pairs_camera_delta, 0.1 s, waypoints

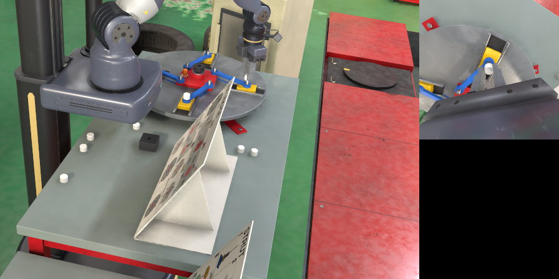R 128 -217 1959, -9 82 56, 47 53 -70, 20. Base. Camera 1011, 9 -83 -56

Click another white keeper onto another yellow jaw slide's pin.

position x=+1 y=+9 z=+5 rotation rx=+0.1 ry=-0.1 rz=+0.3 grip=-20 | base forward=+0 left=+0 turn_left=+0.0
